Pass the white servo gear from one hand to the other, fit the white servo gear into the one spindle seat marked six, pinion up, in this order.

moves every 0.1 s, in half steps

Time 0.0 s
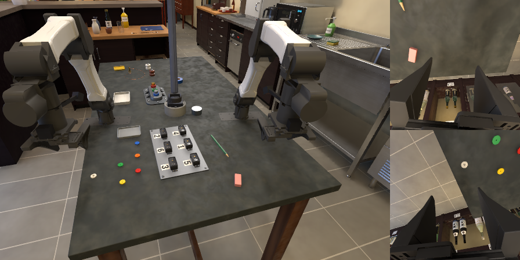C534 R414601377500600500599500510075 L562601392500600499599500511075

R500500500500500500460
R504508501500506500460
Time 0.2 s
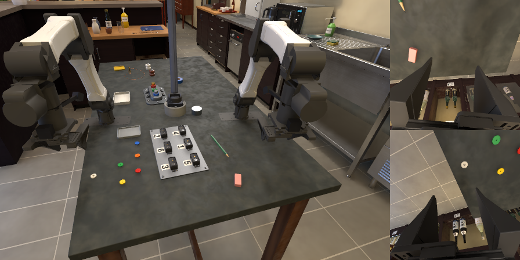C534 R414601377500600500599499510057 L562601392500600499599500511075

R510518500500512500460
R518534502500524500481
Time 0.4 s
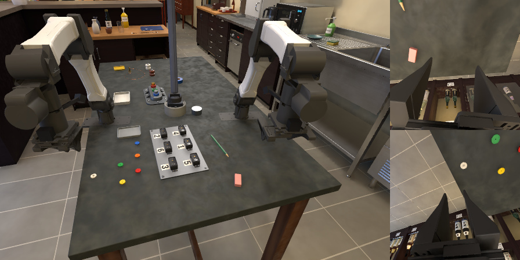C534 R415603377501600500600499506026 L562601392500600499599500511075

R528546504500532500500
R534556505500538502500
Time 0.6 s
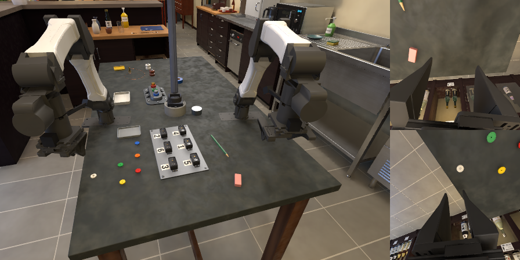C534 R418608377500600501600500495026 L562601392500600499599500511075

R534562503498540502500
R528564504498532502500
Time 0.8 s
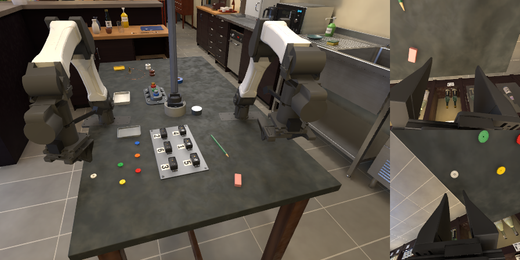C534 R421614378500600500598500482026 L562601392500600499599500511075

R516562501498520500500
R506546501
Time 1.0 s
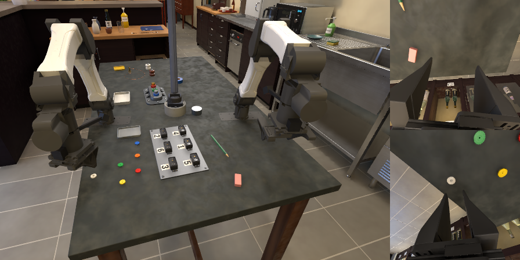C534 R422620378500600500597500477026 L562601392500600499599500511075

R502526500
hold
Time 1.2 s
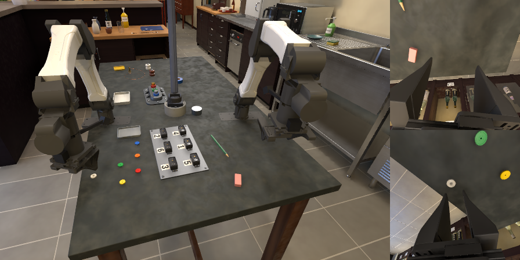C534 R422621378500600500597500477026 L562601392500600499599500511075

hold
R500504500502500500487
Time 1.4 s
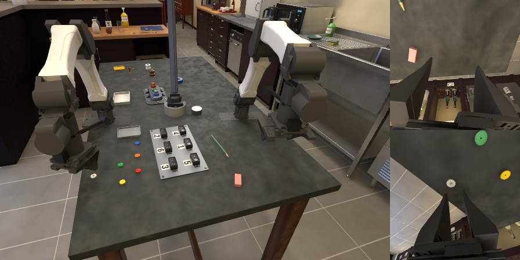C534 R422621378500600500597500477026 L562601392500600499599500511075

R497516504
R493528507
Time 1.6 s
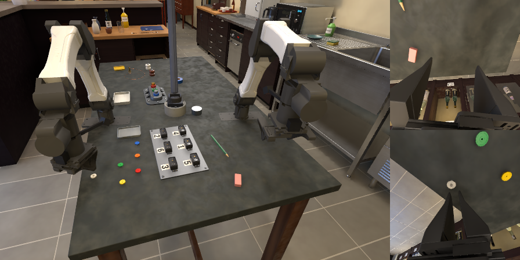C534 R422623378500600500597500477013 L562601392500600499599500511075

R491538506
R491540504
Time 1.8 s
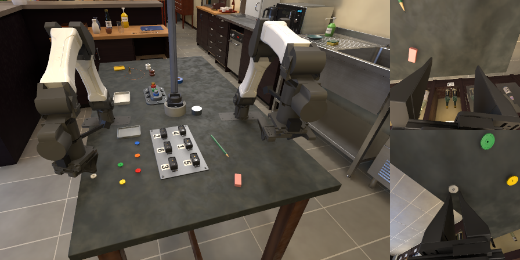C534 R421626379500600500597500476013 L562601392500600499599500511075

R496534501
R498522500
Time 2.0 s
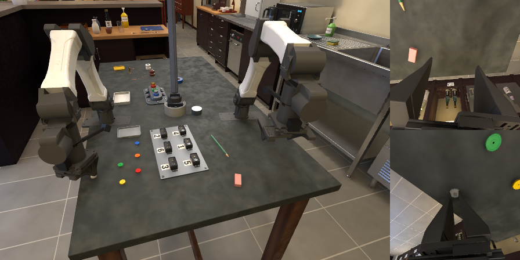C534 R421629379500600500597500476013 L562601392500600499599500511075

R498512500
hold
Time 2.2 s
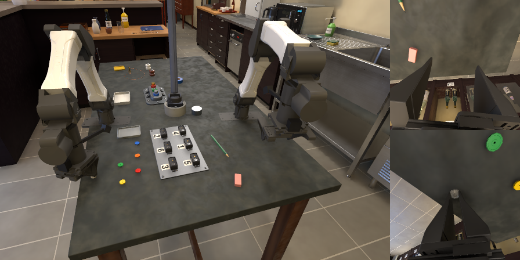C534 R421629379500600500597500476013 L562601392500600499599500511075

hold
R500504500500500502497
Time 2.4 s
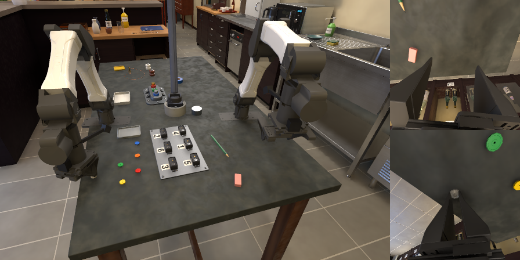C534 R421629379500600500597500476013 L562601392500600499599500511075

hold
R498504500500500500497
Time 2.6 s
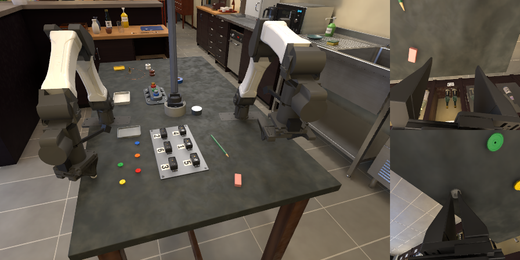C534 R421629379500600500597500476009 L562601392500600499599500511075

R498504498500500500497
R500504498
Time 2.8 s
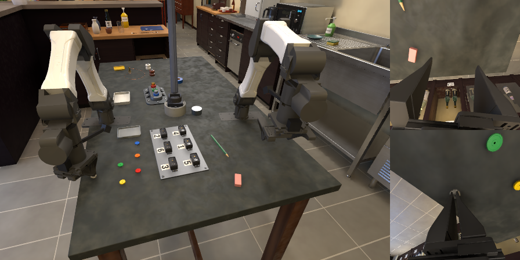C534 R421629379500600500597500476005 L562601392500600499599500511075

R498504498498500500497
hold
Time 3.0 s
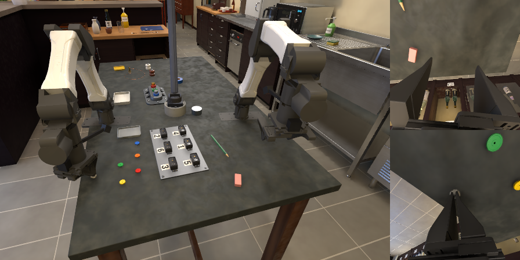C534 R421629379500600500597500476004 L562601392500600499599500511075

hold
R500480498500500502506 L491500506493506503460
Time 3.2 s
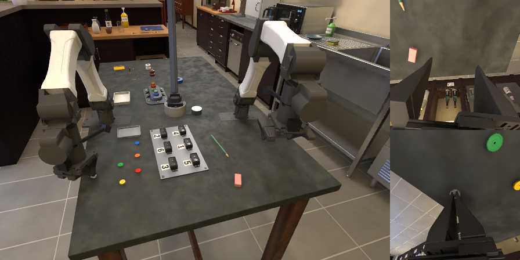C534 R421629379500600500597500476005 L562601392500600499599501511075

R504452499500500500500 L479502514487512504460
R518420500500502498500 L469502524480518506460
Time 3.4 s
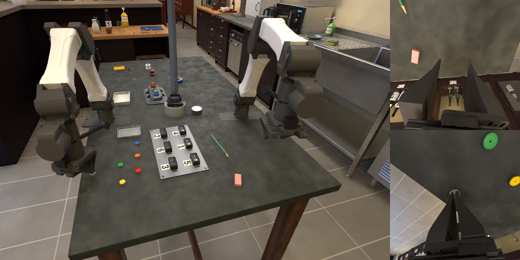C534 R421624379500600500597500476005 L560601394498600495600502507037

R541406500501506494500 L460502529474524509500
R575424505503512486500 L455502532471526511500
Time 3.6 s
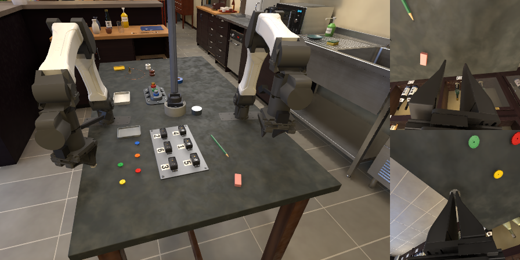C534 R426616379502600501597498474005 L556601397494599486600506499031

R604454509506516481500 L451502531469526510500
R620480514508520479500 L451500531471526511500
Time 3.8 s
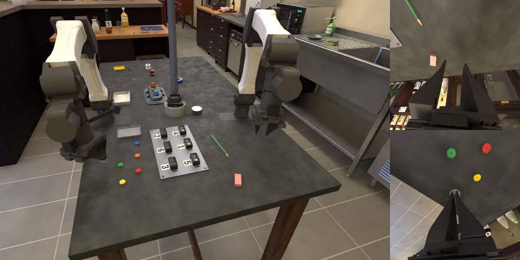C534 R436612380509600502595492469005 L551601400490597478599508490031

R625494517511520478500 L453500531469528510500
R625498527513520478500 L453500531469528510500
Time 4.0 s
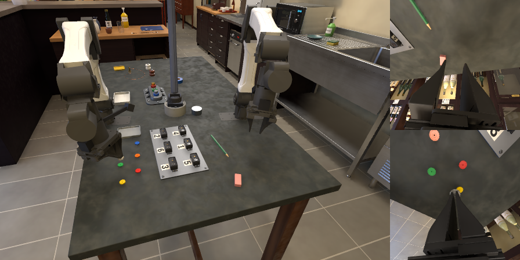C534 R447612381516599505592487463005 L547601403484594470598510481031

R628498532515520478500 L453502531469528510500
R626496535516520481500 L453502531471526511500
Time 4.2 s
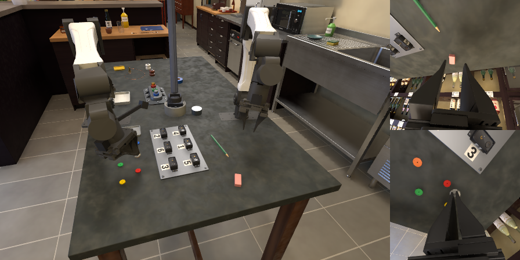C534 R459611385523597508588483456005 L542601406478590463595511471031

R623494539518518481500 L451500533471526511500
R621490547522518484500 L451500533469528510500
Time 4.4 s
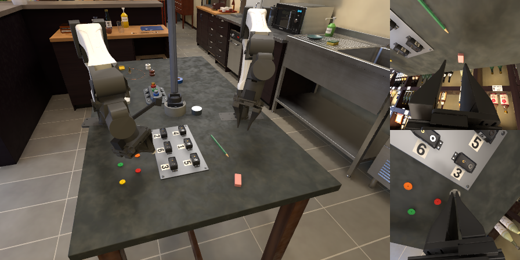C534 R470611388529595512585480451005 L538601410472586457592512463031

R620490553525518485500 L451500533469528510500
R615488560527516485500 L453500531469528510500
